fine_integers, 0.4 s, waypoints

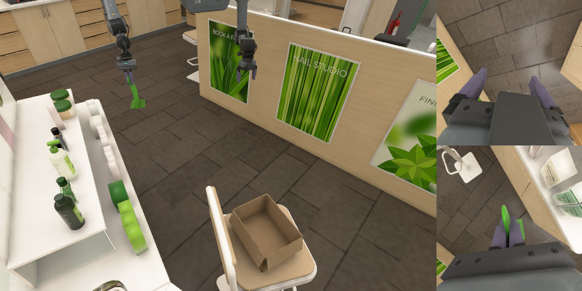R 393 -576 232, 34 -7 -94, -21 -98 0, 9. L 448 120 161, 0 0 -100, 0 -100 0, 94. Base. Camera 1784 -553 933, -70 25 -67, 34 94 0
39258,-57602,23212,30447,-3199,5374,906,44792,12012,16082,-31412,-1,-2,9400,0,0,0

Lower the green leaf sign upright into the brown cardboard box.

39245,-57608,23308,30448,-3215,5342,0,44796,11990,16081,-31417,-2,-3,9400,695,366,0
